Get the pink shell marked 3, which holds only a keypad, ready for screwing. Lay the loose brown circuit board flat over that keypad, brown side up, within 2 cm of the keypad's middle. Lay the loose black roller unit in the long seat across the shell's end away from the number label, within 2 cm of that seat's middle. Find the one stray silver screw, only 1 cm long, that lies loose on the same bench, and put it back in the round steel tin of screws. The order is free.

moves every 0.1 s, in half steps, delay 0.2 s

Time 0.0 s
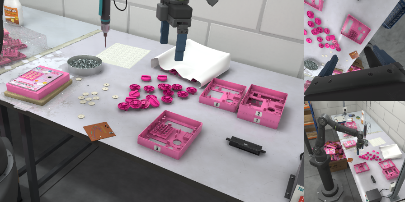C530 R519584463500600500528500404110

hold
R494506500
R484514499500498500495
R469530499500496500500
R452548500500494500493
R432566498500492500500
R419578497500490500497
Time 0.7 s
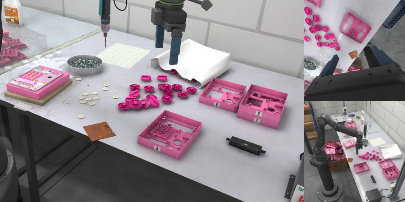C530 R513590463500600500531500405099

R409588499500488500500
R408590498500488500500
R408588498500488500500
R409588496500490500500
R413590498501490501500
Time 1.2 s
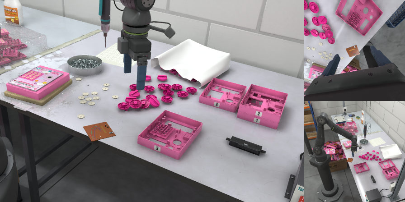C530 R490612462500600500540500408096

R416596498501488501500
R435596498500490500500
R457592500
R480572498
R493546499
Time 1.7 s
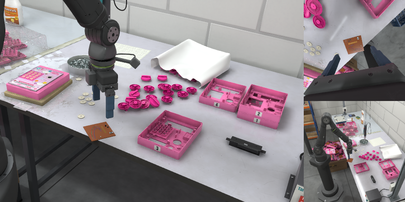C530 R472636462501600500547499412096

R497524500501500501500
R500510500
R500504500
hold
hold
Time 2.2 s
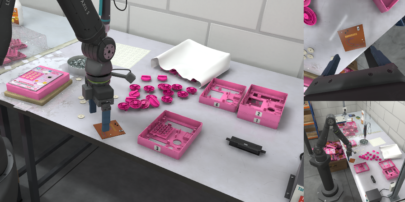C530 R471643462500600500547500412096

hold
hold
R512498505
R528498511
R546498520500502500500
R558496525
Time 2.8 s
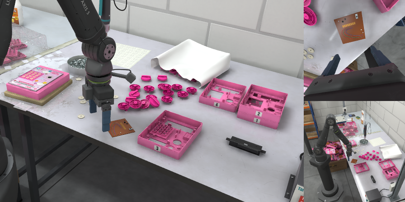C530 R473643462500600500547500412096

R549496523500502500500
R535498515500502500500
R517500508
R507500504
hold
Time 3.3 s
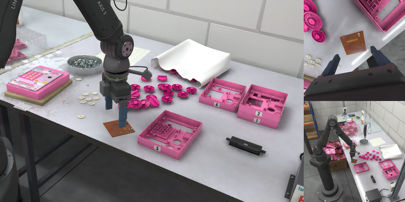C530 R484642467500600500546500411096

hold
hold
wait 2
R503510500500500500497
R504522501500500500496
R506536503
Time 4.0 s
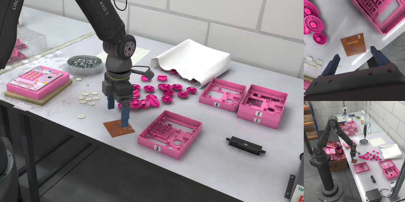C530 R484643468500600500546500411096

R506542503
R504538501
R501524501
R501512501
R500508500
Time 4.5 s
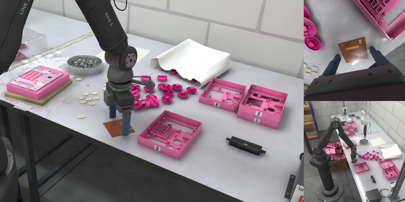C530 R485651468500600500546500411092

hold
hold
R500500500500500500460
R500500500500500500460
R500500500500500500460
R500500500500500500463
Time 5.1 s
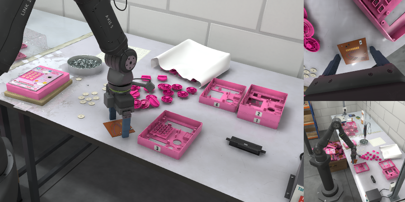C530 R485652468500600500546500411092

hold
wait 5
R500488500
R501472501500502500500
R504444501500512500500
R513426498500528500500
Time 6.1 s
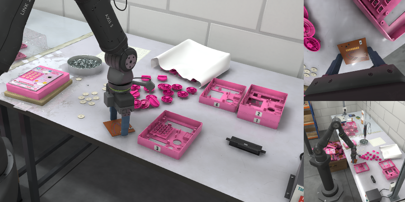C530 R485650468500600500545500411079

R541428494500546500500
R573448490500560500500
R594472488499566501500
R604490486500566500500
R603502487500568500500
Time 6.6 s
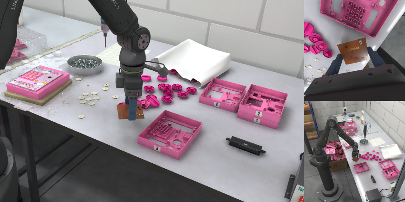C530 R499635466500600500505500400079

R587508490499568499500
R566522492499554499500
R546534493500538497500
R525536496501518499500
R508528500500506500500
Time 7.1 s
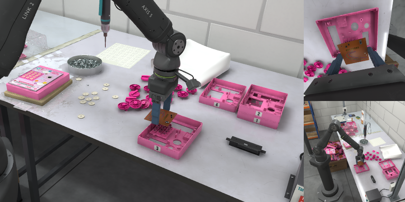C530 R519639464500600500455500411079

R503518500
hold
R500502500
hold
hold
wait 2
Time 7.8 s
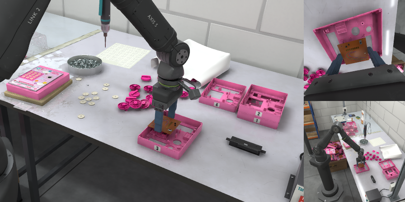C530 R520643464500600500452500412079

R501506499
R501514499
R501520499
R500520500
R500516500
R500512500
hold
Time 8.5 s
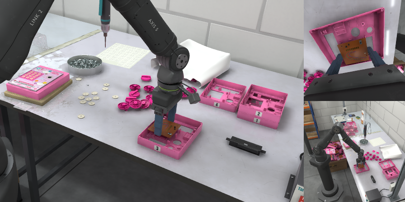C530 R521647463500600500452500412079

hold
hold
R500500500500500500514
R500500500500500500509
hold
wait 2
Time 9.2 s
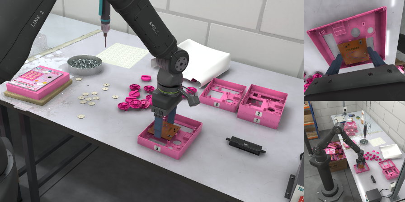C530 R521648463500600500452500412083

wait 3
R500488500
R500474500500498500503
R504458498500488500500
R513448498500472500510
R541448494500454500500
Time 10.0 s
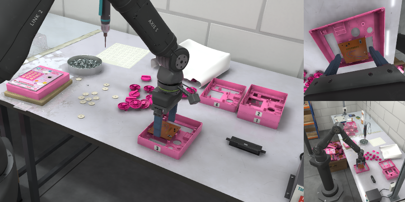C530 R521645463500600500453500412088

R572458489500438500511
R597480482500432500500
R611492478500432500504
R616500478500430500500
R612500480500428500500
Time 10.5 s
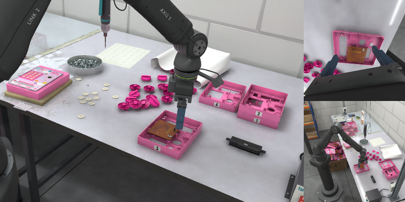C530 R537635460500600500500500400109

R607500480500426500500
R600500482500428497500
R601502483500430497500
R595506483499434499500
R577510486500442500500
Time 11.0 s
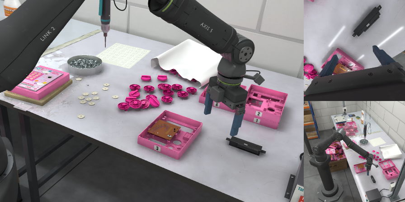C530 R565635455500600500561500421109

R555514490500452500500
R531516495501472499500
R515518498500488497500
R507512498
R503506500500498500500
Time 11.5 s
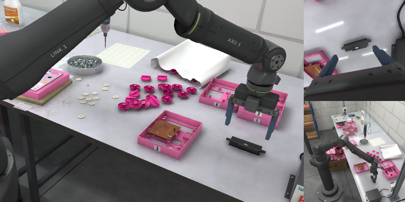C530 R580638452500600500587500451109

hold
hold
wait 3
R500512500
R500524500500500500496
R500538500
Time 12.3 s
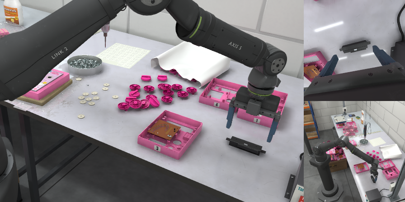C530 R581639452500600500588500452109

R500542500
R500538500
R500524500
R500512500
R500506500
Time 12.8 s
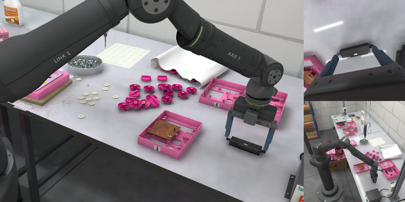C530 R581648452500600500588500452105

hold
R500500500500500500460
R500500500500500500460
R500500500500500500460
hold
R500500500500500500466
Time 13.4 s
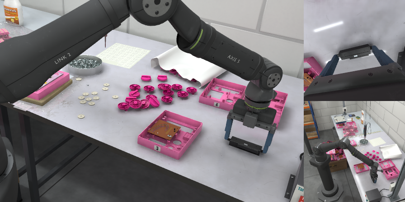C530 R581649452500600500588500452099

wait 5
R500488500
R500474500
R500452500
R495434503
R467428516
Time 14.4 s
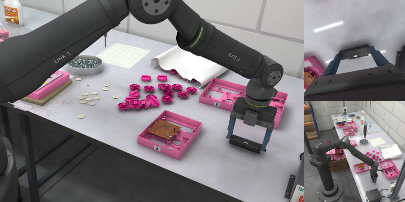C530 R581646452500600500588500452091

R435438530
R409462542
R399484547
R391498550
R390500551
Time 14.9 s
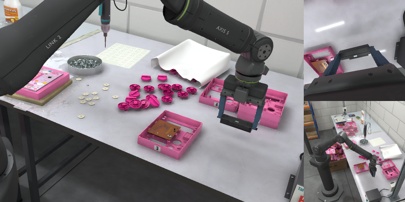C530 R567632459501600500588500452091

R390504551
R394508550
R413526540
R439540529
R468540514
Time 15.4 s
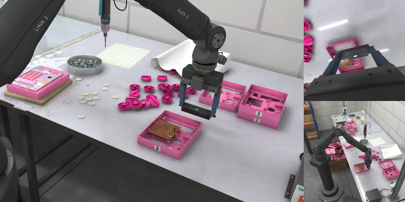C530 R539633472501600500588499452091

R488530505
R499516501
R500506500
hold
R500500500
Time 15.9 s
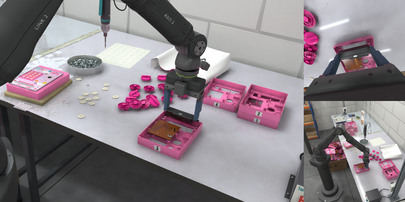C530 R533641475500600500588500452091

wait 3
R500510500
R499522499
R499532499
R500532500
R500526500
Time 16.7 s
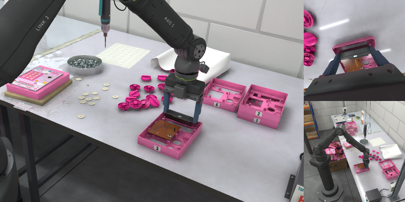C530 R533644474500600500588500452091

R500516500
R500510500
hold
hold
R500502500500500500514
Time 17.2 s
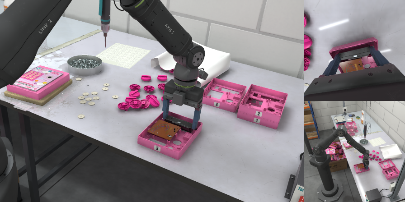C530 R533648474500600500588500452091

R500502500500500500507
hold
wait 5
R500486500
R499470501500502500491
R493444505501512499500
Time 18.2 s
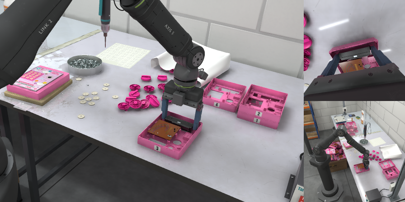C530 R533648474500600500588500452098

R481426512503526497476
R449428533505538494500
R418454553505544494488
R399478565504546493500
R393492568504544493487
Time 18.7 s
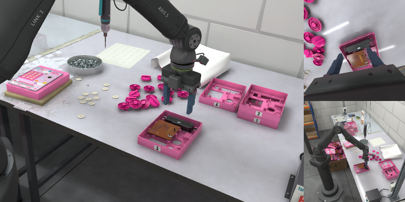C530 R526634479504600502576499435064

R389500570505542494500
R389500570505542494488
R390500568505542494500
R389500573505542494488
R391500571507542495500
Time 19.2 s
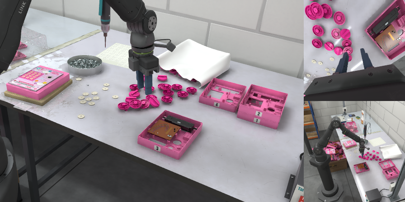C530 R498632497511599503546497411037

R394500574505542494497
R399500576503544494500
R404502580501546493500
R407506583502550491500
R414514581502550491500
